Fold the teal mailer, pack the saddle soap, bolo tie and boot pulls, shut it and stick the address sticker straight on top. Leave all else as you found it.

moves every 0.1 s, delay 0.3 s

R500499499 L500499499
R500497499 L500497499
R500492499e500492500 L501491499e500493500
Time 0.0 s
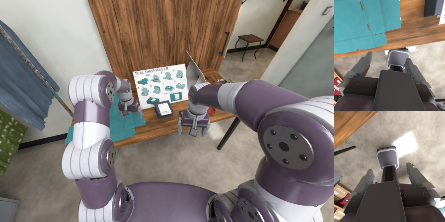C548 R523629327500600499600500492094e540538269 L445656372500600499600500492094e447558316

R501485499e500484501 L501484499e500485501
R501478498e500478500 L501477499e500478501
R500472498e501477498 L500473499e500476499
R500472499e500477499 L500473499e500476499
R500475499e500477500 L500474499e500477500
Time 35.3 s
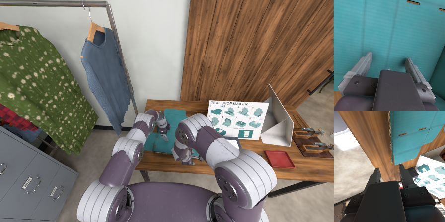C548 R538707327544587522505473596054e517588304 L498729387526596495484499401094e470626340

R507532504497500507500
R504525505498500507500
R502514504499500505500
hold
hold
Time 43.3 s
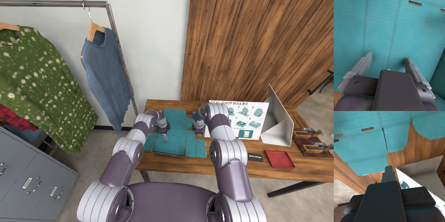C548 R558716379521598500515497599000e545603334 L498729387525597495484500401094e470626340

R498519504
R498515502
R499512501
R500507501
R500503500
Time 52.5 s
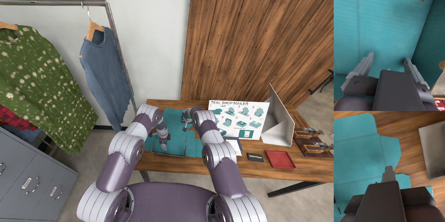C548 R539716404514593534598492483000e536615334 L494726365513599497483499401087e476607335

R503487495495487497500 L504510539499500495500
R506489493493484497500 L503515530500500495500
R510494490493483497500 L502516516500500496500
R512497488494483497500 L501516504501499497500
R512502487494483496500 L501515499501499498500
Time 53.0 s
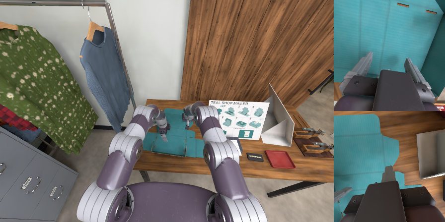C548 R540709403512594531599488498000e537607334 L497722382522598495483499401092e472612338

R512504487493483496500 L500513499
R512505488493483496500 L500508499
R511506490493483496500 L499508499
R511508490493483496500
R511508490494483496500
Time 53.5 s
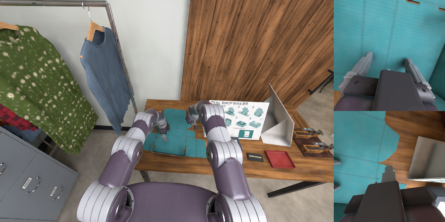C548 R545709398509597523594484530000e541605335 L497728385525597495484500401093e470624340

R511507490494483496500
R511507490493483496500
R511507490493483497500
R511508490493483497500
R511508490494483496500
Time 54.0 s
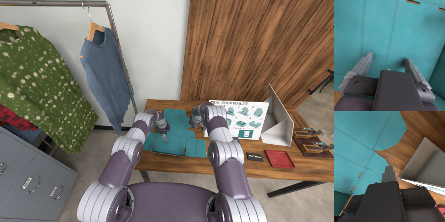C548 R551713393510598515581483557000e545607335 L497728386525597495484499401093e469624340

R511508491494483496500
R510509490494483496500
R509510491494483496500
R507511492494483496500
R506512494493483496500
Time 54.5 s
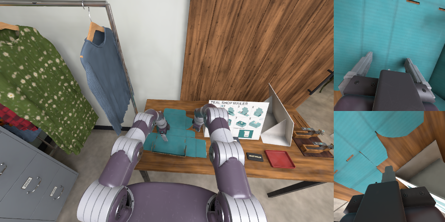C548 R557717388512599506556488582000e548610336 L497728386525597495484499401093e469624340

R503513495493483496500
R500513497494484496500
R498512499496488497500
R498510500497492498500
R498507500499495499500
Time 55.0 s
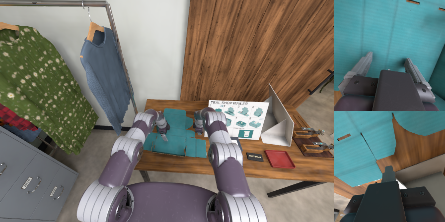C548 R560723384517599499530495595000e548617336 L497728386525597495484499401093e469624340

R498506500
R498507501500500500500
R499509501
R500507500
hold
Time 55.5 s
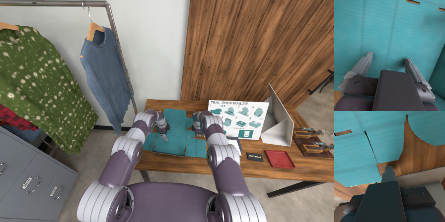C548 R560728384520598497516499599000e546624336 L497728386525597495484499401093e469624340

hold
R495505501
R491504503
R487504503
R486504503
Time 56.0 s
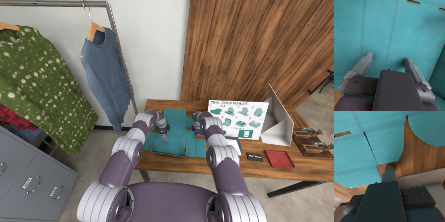C547 R560729385520598497516500599000e547626336 L497728386525597495484500401093e470625341

R489503501
R493502500
R495499500
R495496500
R494492500
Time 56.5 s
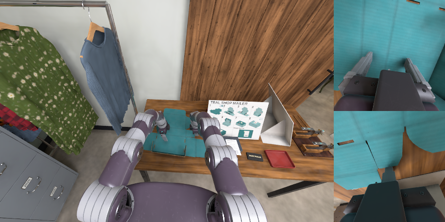C548 R556729386521598497516499599000e544627336 L497728386525597495484500401093e469625341

R493489499
R492487500
R490485500
R488484500
R488486500500500502500
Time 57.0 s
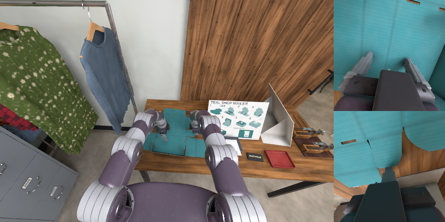C548 R555726386521598497516499599000e543624336 L496728386525597495484499401093e469624340

R497499499501500507500
R508514497501500512500
R512523497502500514500
R511524498502500514500
R506518499502500509500
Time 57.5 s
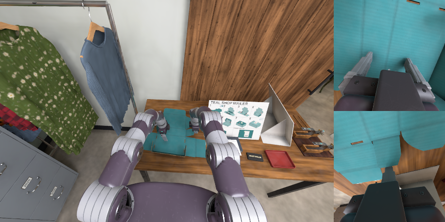C548 R554721386516599498516499599000e543617336 L497728386525597495484500401093e470624340

R500510500
R494502501
R489499501
R490494501
R493489501
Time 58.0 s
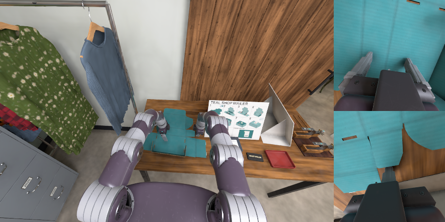C548 R557730385500600501516499599000e552624335 L497728386525597496484500401093e469624340

R491486501
R489484502
R486483502
R484483502
R480484503
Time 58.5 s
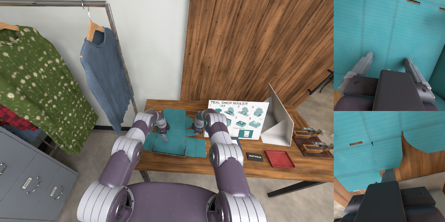C548 R554726386500600501516499599000e550620336 L496728386525597496484499401093e469624340

R477485503
R473488504
R472491504
R475497504
R479501503
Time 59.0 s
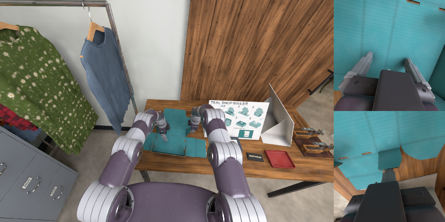C548 R544717387500600501516499599000e545612336 L497728386525597495484499401093e470624340

R481505503
R481508503500500501500
R483511502
R485513502
R487515502
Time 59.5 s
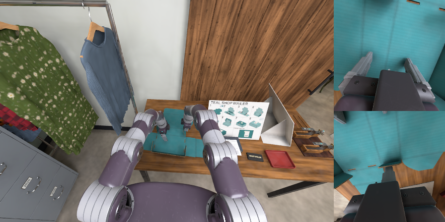C548 R532717389501600500516499599000e538614336 L497728386525597495484500401093e470624340

R489517502
R492519501
R494518500
R497512500
R499502500
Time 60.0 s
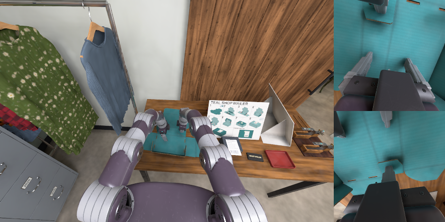C548 R526724390500600500516500599000e534625335 L497728386525597495484500401093e470624340

R499486500
R499466500
R499450500
R500449499500501500500 L500506498501500500497
R501462500501507501500 L500498498501500502500
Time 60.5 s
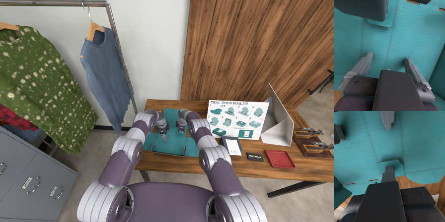C548 R524724390500600501516499599000e533628334 L497728386525597495484499401093e470624340

R501479501503514501500 L499488497501500503493
R504487502503518502500 L499476490502500504500
R507487503504518502500 L498472478501500505496
R512490505504518502500 L497484464501500505500
R515494507504518502500 L495499457500500505500
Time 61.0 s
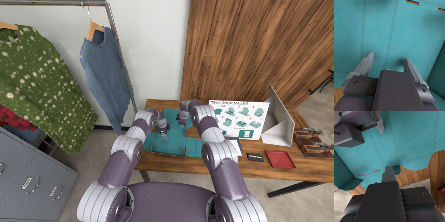C548 R524706390499600503526497597000e533606333 L497727384523597496484499401086e470621339

R517496511505518502500 L495511460500501505500
R517497511505518502500 L496516470500501505500
R517498511504518502500 L498517483500500504500
R517498510504518502500 L499516493500500503500
R517499510505518501500 L499515498
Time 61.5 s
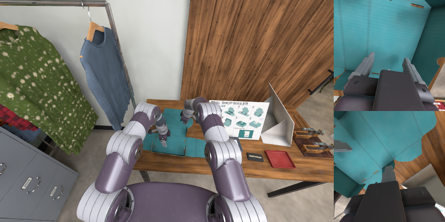C548 R531702395498599512559491580000e537601333 L494723367514599498484500401082e475604336

R517499510505518501500 L499514498
R516501510505517502500 L499509498500500500497
R517503510504517502500
R517505511504518502500
R515507509505518502500
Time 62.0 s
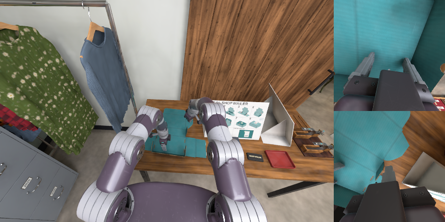C548 R540702401500598520582488556000e541602335 L494729365510599498484500401082e477609336

R512511506505518502500
R510514502504518502500
R506517499504518501500
R503517498505518501500
R500517497505518502500
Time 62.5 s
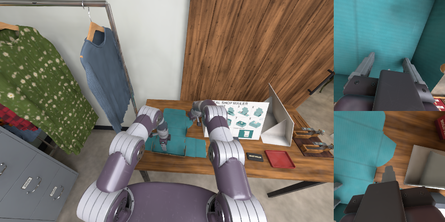C548 R548705405504596527595488529000e545607335 L494729365510600498484500401082e477609336

R500516496505517502500
R500514496504516502500
R499511497503513501500
R499508498502508500500
R499506499
